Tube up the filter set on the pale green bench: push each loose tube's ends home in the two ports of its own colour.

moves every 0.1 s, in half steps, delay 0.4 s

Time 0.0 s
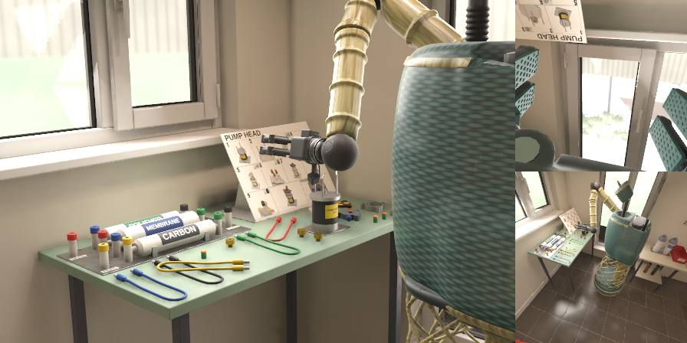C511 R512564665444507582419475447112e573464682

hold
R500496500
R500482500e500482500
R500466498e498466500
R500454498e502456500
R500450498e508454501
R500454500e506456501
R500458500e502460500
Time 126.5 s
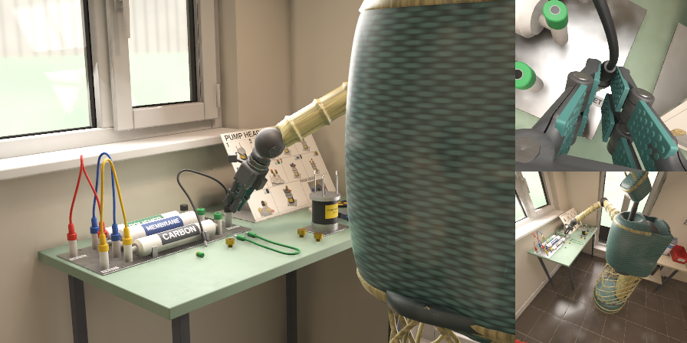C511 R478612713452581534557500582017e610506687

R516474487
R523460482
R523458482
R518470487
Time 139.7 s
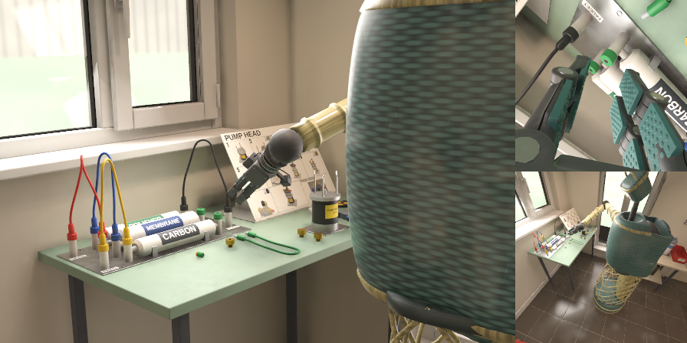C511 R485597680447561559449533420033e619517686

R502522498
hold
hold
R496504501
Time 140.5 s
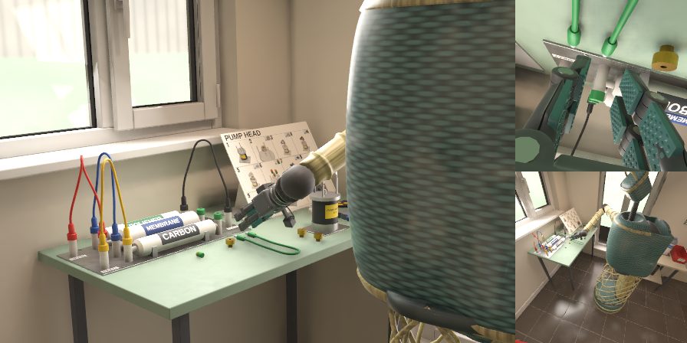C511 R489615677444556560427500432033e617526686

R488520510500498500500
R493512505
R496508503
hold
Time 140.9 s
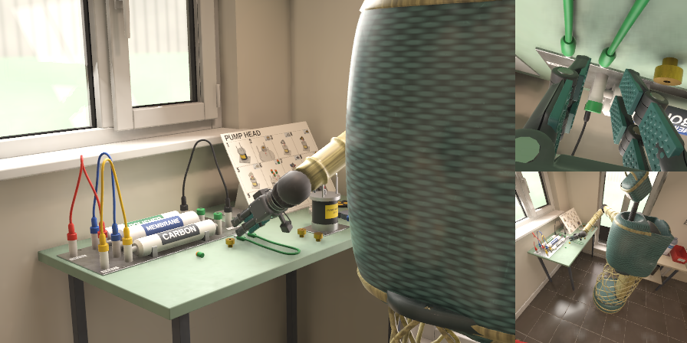C511 R486621680444557559428500431033e614527686

R500500500
R500498500500500500467
hold
hold
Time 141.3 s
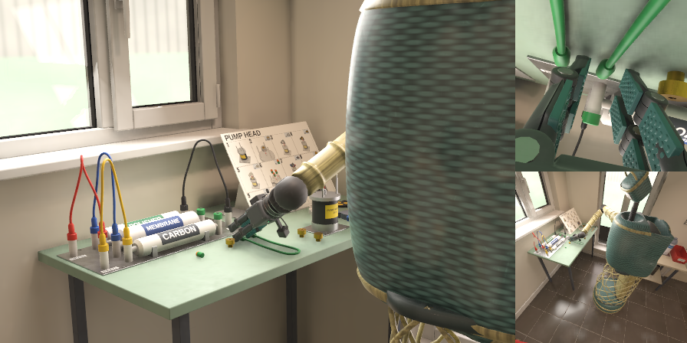C511 R484624681443557559428500430033e611528687

hold
hold
hold
R500490498
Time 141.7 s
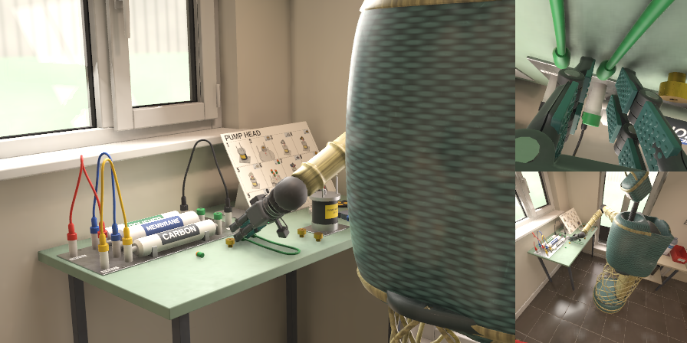C511 R484624682443558559428500430015e611528687

R500476498
R502458500
R502440502
R505416505
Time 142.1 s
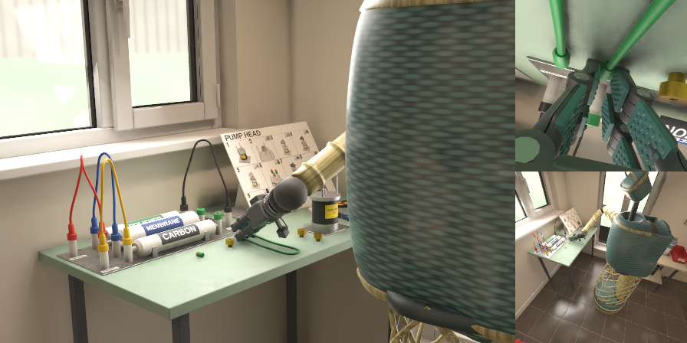C511 R484624682443558559428500430014e611528687

R510400511
R510392512503496495500
R504396513510488488500
R491412510522474474500
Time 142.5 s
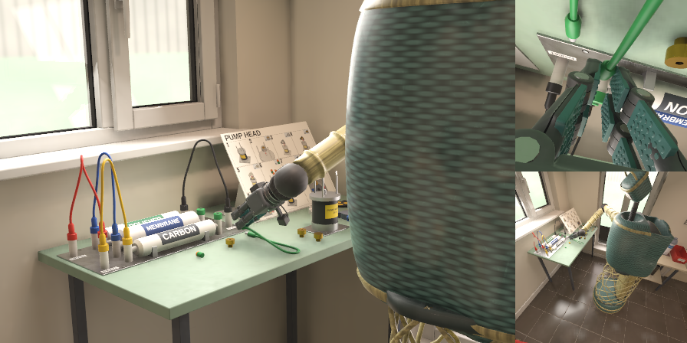C511 R485613682443558559428500430014e615525686

R482426503534458460500
R478432500538452451500e494478501
R476432500540452451500
R473432498540450451500
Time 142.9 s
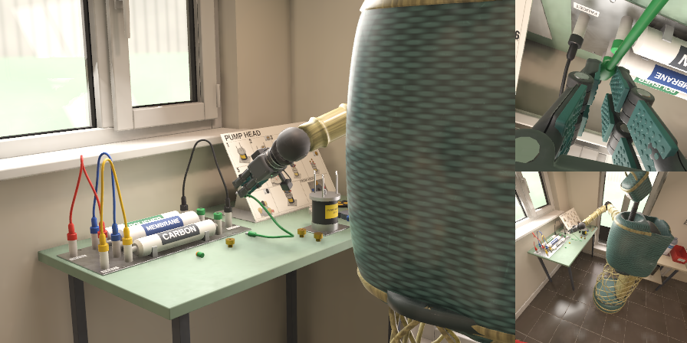C511 R486591685443558558433508426014e627518684

R471432499540450451500
R473432498538452451500
R473432498538452451500
R473432498540450451500
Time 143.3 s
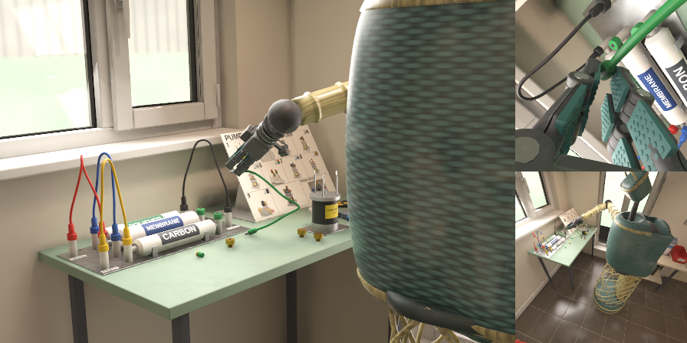C511 R481576685445562555472549417014e626513684

R473432498540450451500
R473432498538452451500e465456500
R475434498539450453500
R486446490538450451500
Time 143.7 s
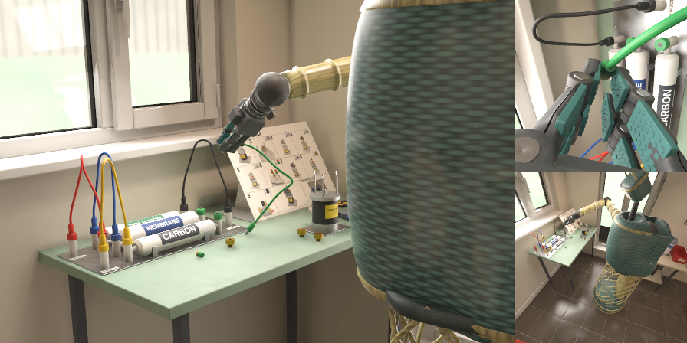C511 R476561685448566554524572435014e620504685

R497458482536448451500
R506474475534448452500
R513484471534446452500
R515494471532446452500
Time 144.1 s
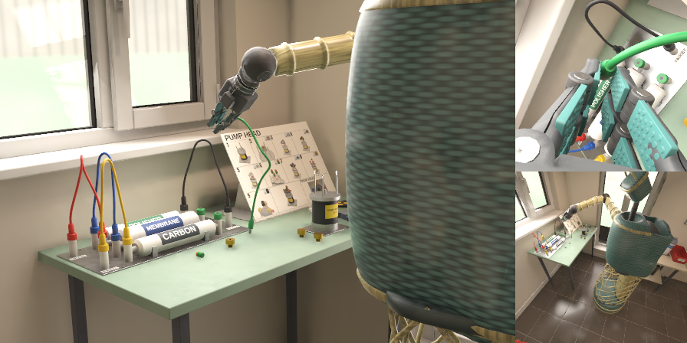C511 R470547685452568555568569475014e613494684

R515502471531446452500e497482496
R514510473531446452500e495484497
R514518475531444452500e493482495
R514526475529446453500e493484497
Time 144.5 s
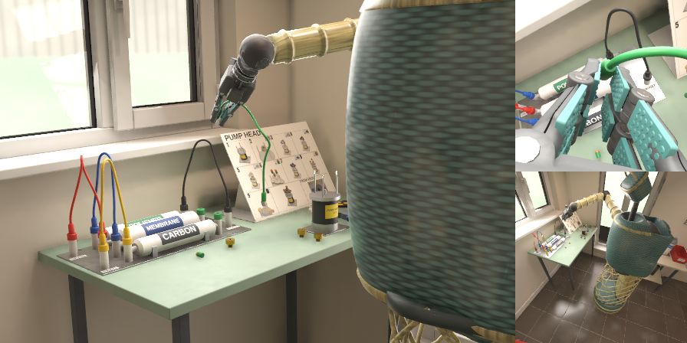C511 R472542679455570555589539522014e611486683

R514528477525450457500
R509524482519462468500
R506516487513476480500
R503508493506488489500
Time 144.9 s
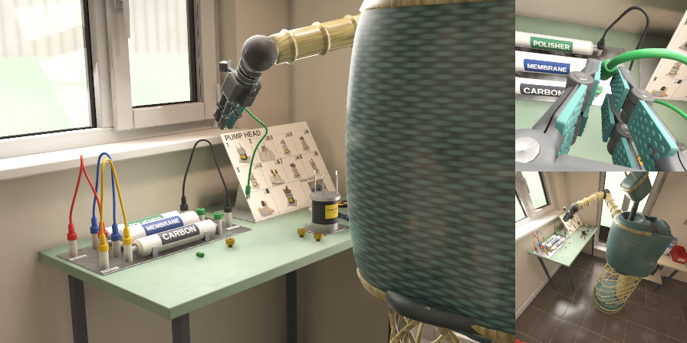C511 R475545674459573554578498562014e611482682

hold
hold
hold
hold
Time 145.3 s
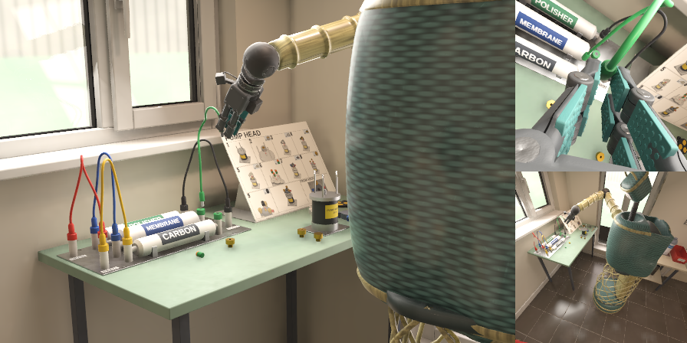C511 R477550671461575554558474578014e609480682

hold
hold
hold
hold
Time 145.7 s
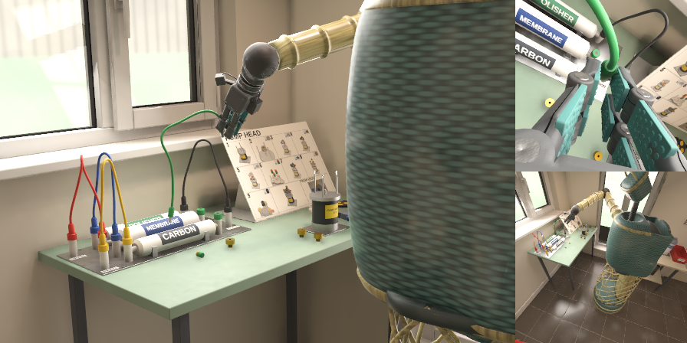C511 R477550671461575554557474578014e609480681

hold
hold
hold
hold
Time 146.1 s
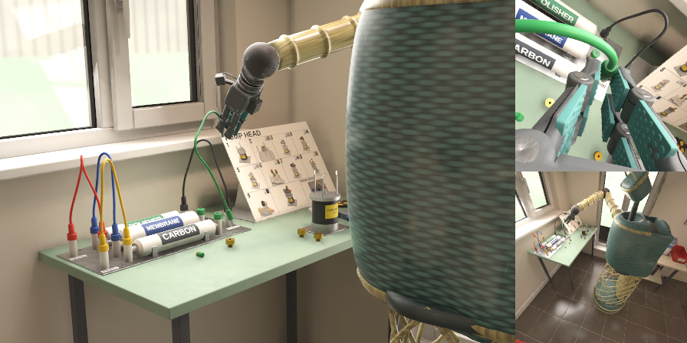C511 R477550671461575554557474578014e609480681

hold
hold
hold
hold
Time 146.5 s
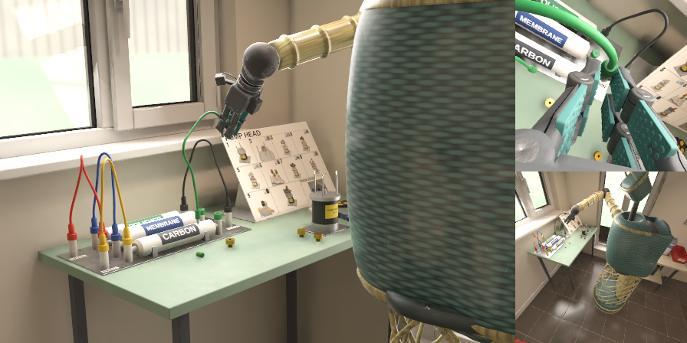C511 R477550671461575554557474578014e609480681

hold
hold
hold
hold
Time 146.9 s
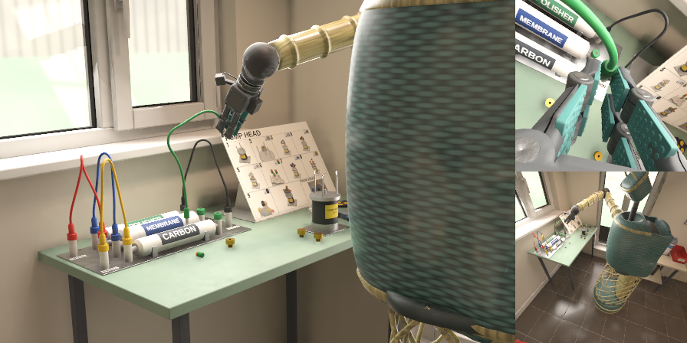C511 R477550671461575554557474578014e609480681

hold
hold
hold
hold
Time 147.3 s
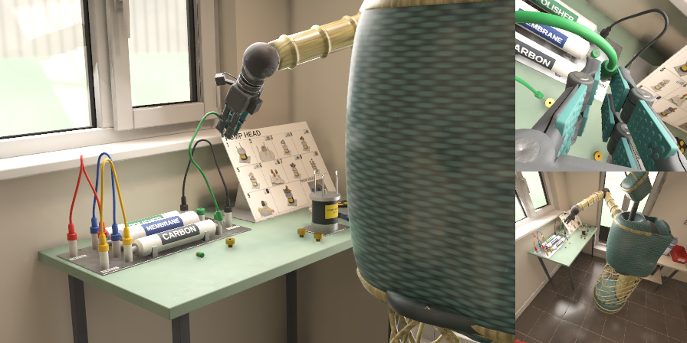C511 R477550671461575554557474578014e609480681

hold
hold
hold
hold
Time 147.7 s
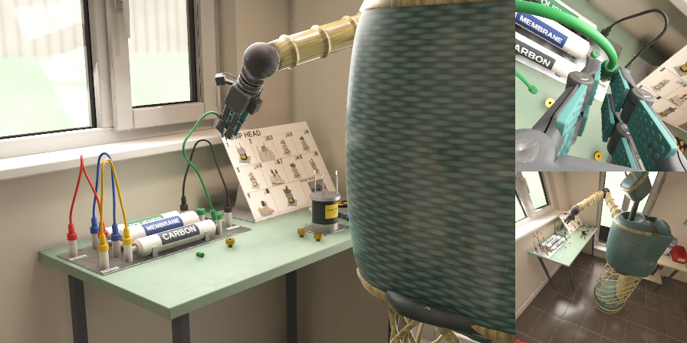C511 R477550671461575554557474578014e609480681

hold
hold
hold
hold
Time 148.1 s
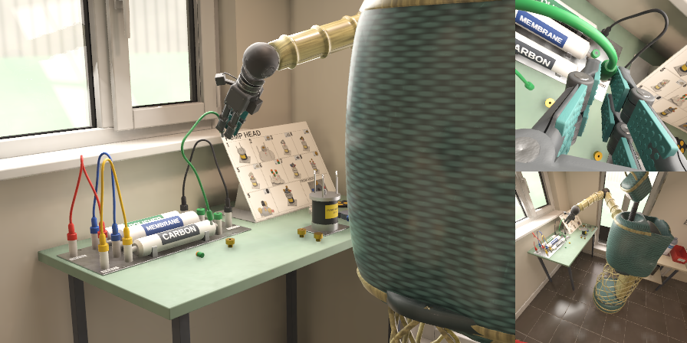C511 R477550671461575554557474578014e609480681

hold
hold
hold
hold
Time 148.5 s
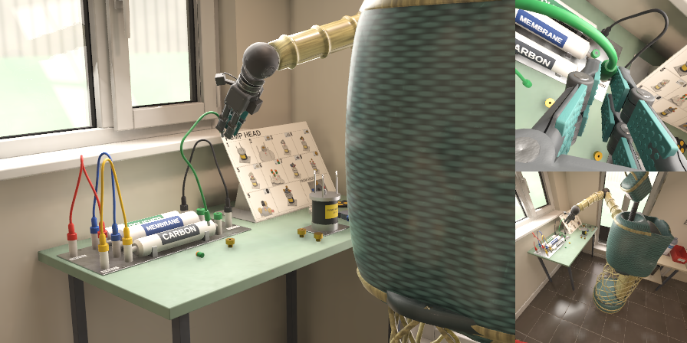C511 R477550671461575554557474578014e609480681

hold
hold
hold
hold
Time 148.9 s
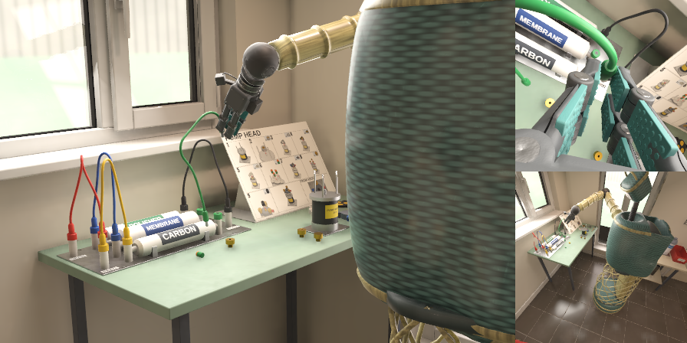C511 R477550671461575554557474578014e609480681

hold
hold
hold
hold
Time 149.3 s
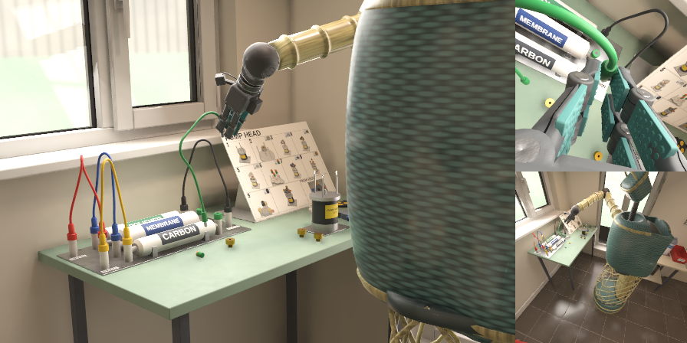C511 R477550671461575554557474578014e609480681

hold
hold
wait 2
R498500498
R495512505498498500500
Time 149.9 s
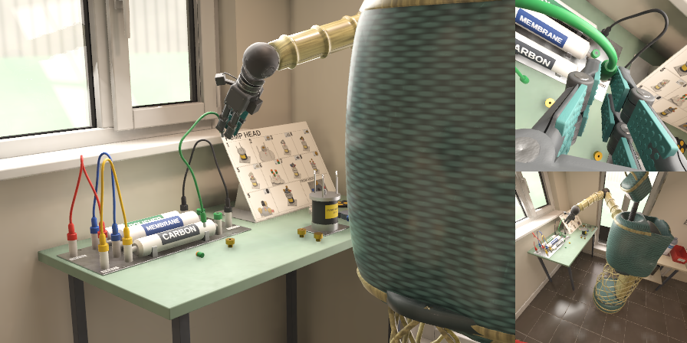C511 R477550671461575554557474578014e609480681

R489530510
R486556514496498503500
R484574513494498503500
R474568502494496503500e471522509
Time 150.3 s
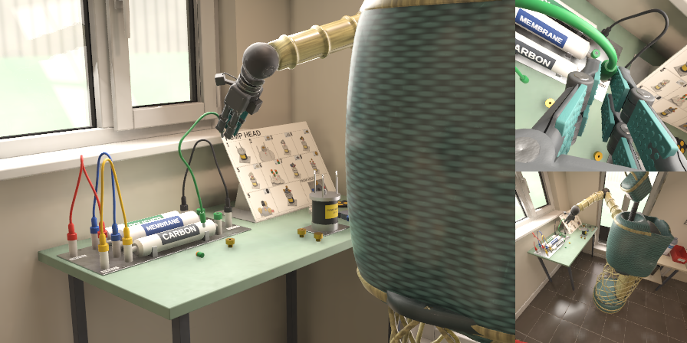C511 R477550671461575554557474578014e608480681

R460550489494496503500e452510506
R430522481494498503500e423490499
R404502482492498503500
R395502501490496504500
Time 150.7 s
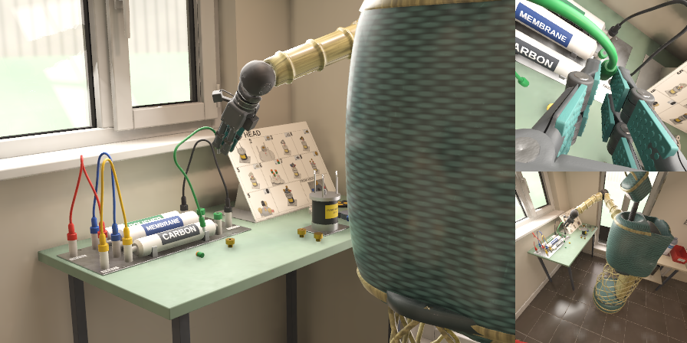C511 R474563674460576550556477580014e606483683

R399512527490496504500
R422528556490494504500e451518500
R446544576491494506500
R478556585489496506500
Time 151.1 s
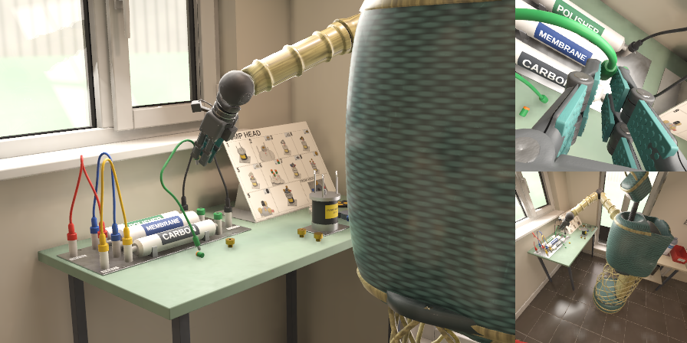C511 R457568671457578546555482582014e590481683

R506562586491496506500
R531568578491496506500
R550570571490496504500e558548517
R561568561492496503500e559548514
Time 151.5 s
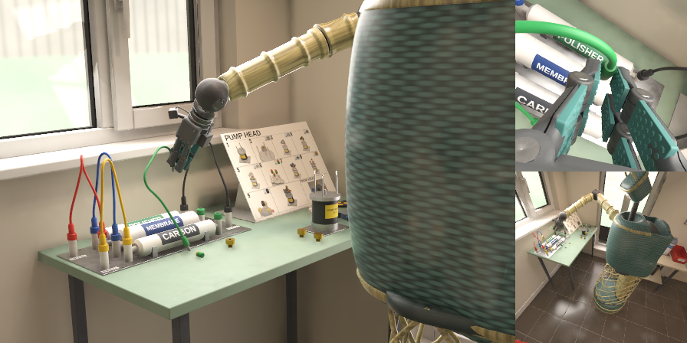C511 R442576684454580538552489585014e578483682

R563564548494498503500e559540510
R550546530496498501500
R531528517
R515512508
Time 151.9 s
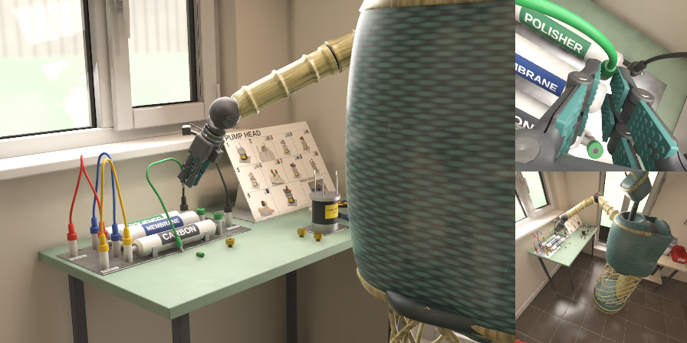C511 R449591701451581531550497587014e585492685

R506502501500502500500
R502498500
R498498498500500500500
hold
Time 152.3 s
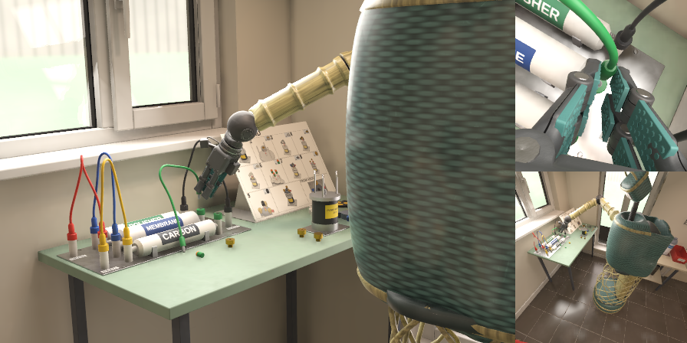C511 R458600707450582528549500587014e594498687

hold
hold
hold
hold
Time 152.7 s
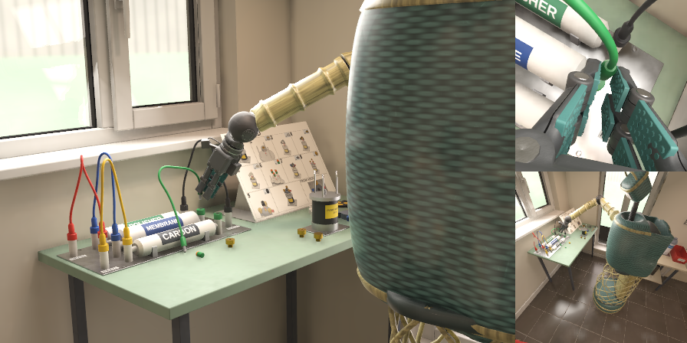C511 R459600707450582529549500587014e594499687

hold
R500504498
R500512498
R500524498502500500500
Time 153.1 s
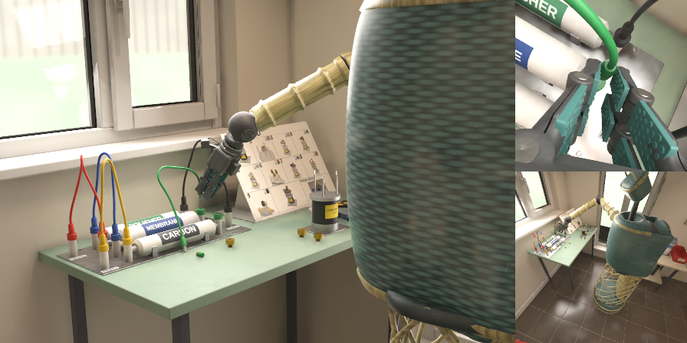C511 R459600707450582529549500587014e594499687

R500530498
R500528498502500500500
R500520498
R502514498
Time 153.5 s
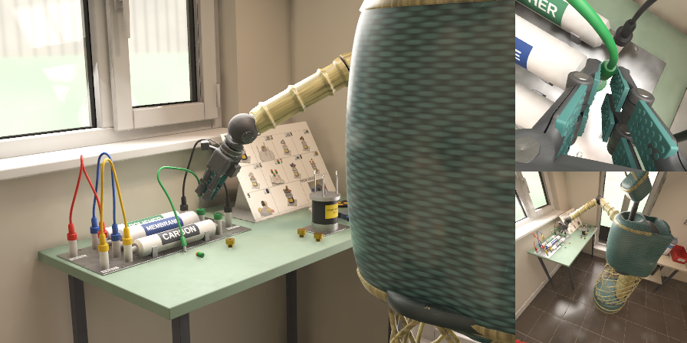C511 R459602707450582529549500587014e594499687

R502508498
hold
hold
hold
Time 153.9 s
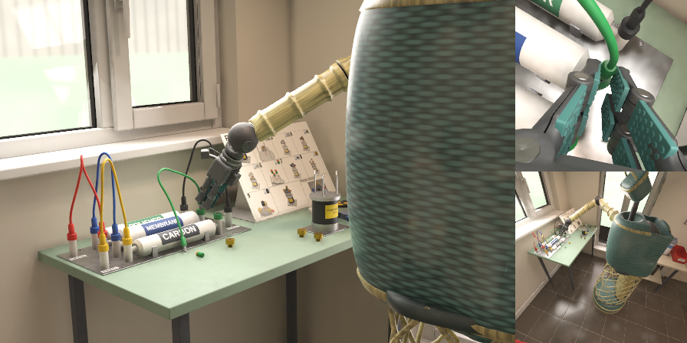C511 R459608707450582530549498587014e591501687

hold
hold
hold
hold
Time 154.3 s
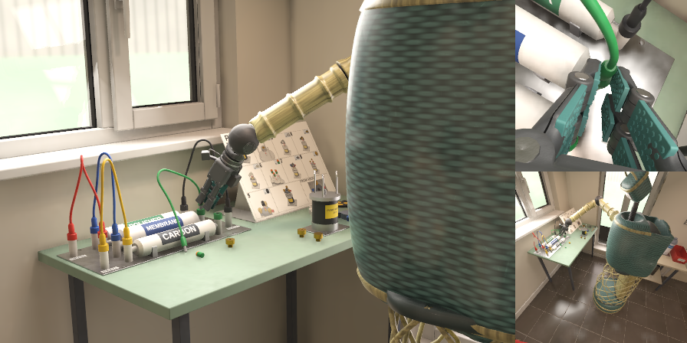C511 R459608707450581530549498587014e591501687

R500506498
R500512498
R500520498e494512501
R500528498498500498500e492514501
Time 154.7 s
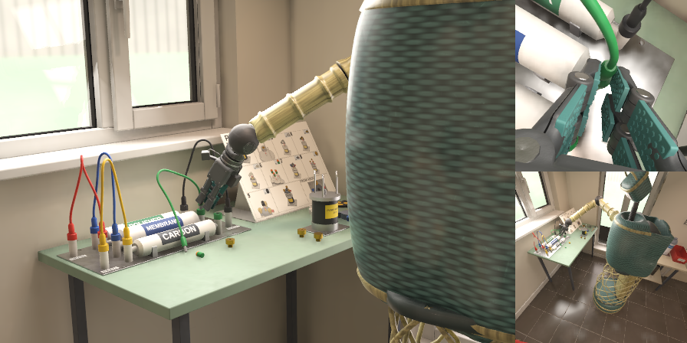C511 R459608707450581530549498587014e591501687

R500532500497500496500e484510501
R500538500e478506500
R498538500e478508500
R498538500495500493500e478506500
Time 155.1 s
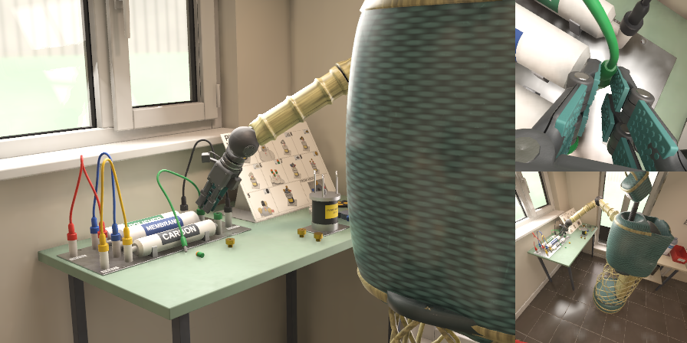C511 R459610707450581530549498587014e591503687

hold
R500536500
R500526500
R500516500497498494500
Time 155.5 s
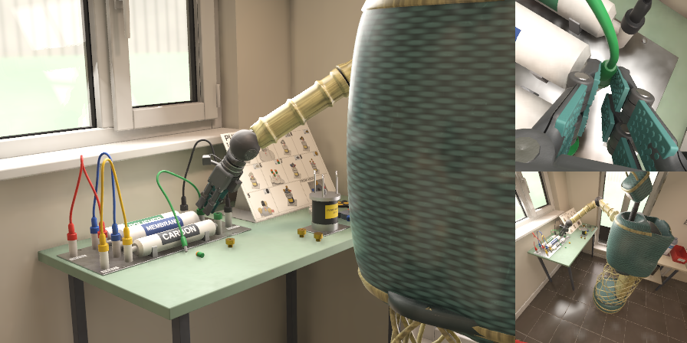C511 R459612707449580531550498587014e590504687

R500504500
R500494498500500498500
R500492498
R500492498500500500500
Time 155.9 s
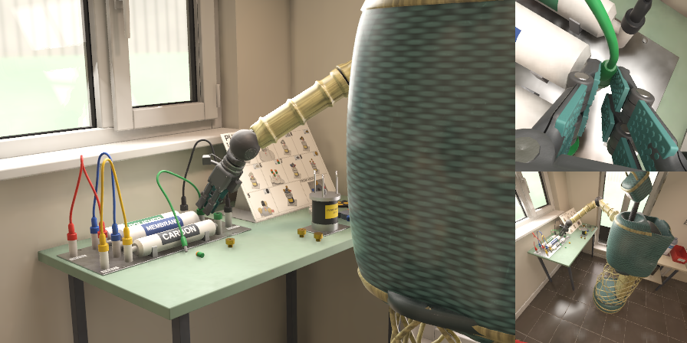C511 R459612707449580530549499587014e591504687

hold
R502492498
R502492500500500502510
hold
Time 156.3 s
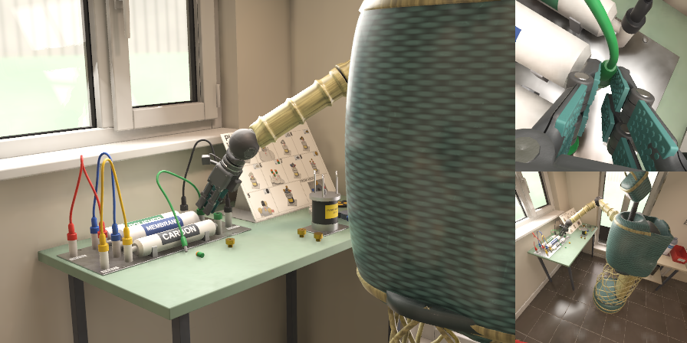C511 R459612707450581530549499587014e591503687

R501496496
hold
R498500498
R504492497
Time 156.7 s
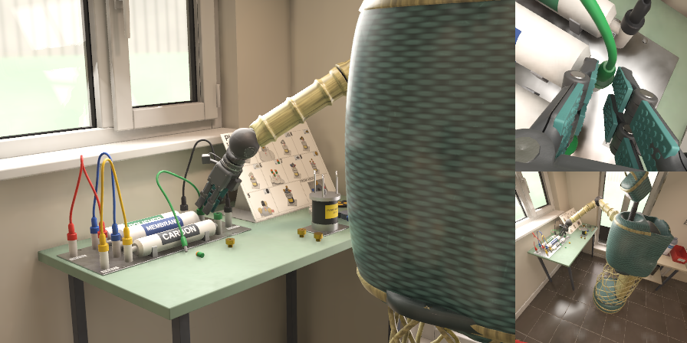C511 R459611707449581529549499587024e591503687

R513480492
R522466486e532494499
R526456484e544494499
R522464486
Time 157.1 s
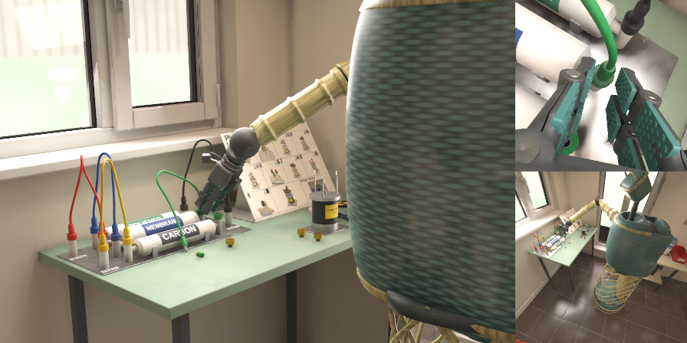C511 R459610707449581530549499587024e591503687

R514476489
R507490493
hold
hold
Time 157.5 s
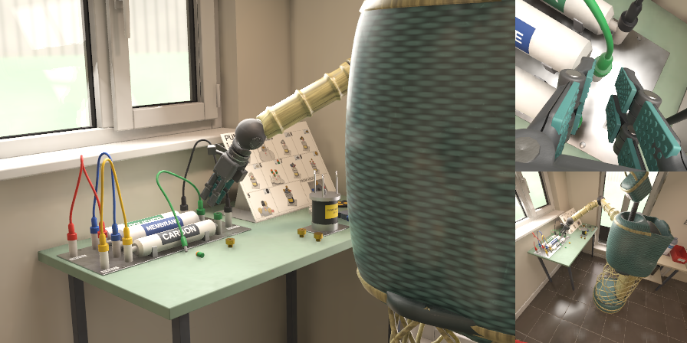C511 R464603704449581530549499587024e598502687

hold
R509488490500500498500
R518474477498500498503
R522466448489504494500
R517468420480506489506
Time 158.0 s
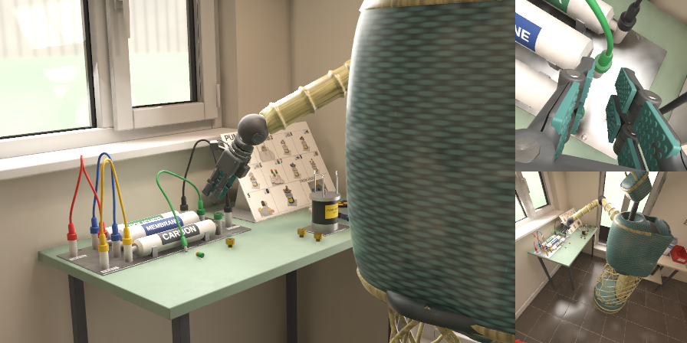C511 R465601703449581530549499587024e602501687

R495482395469508483500e471478499
R478502384460512478500
R464526384455514473500
R457544392454514469500
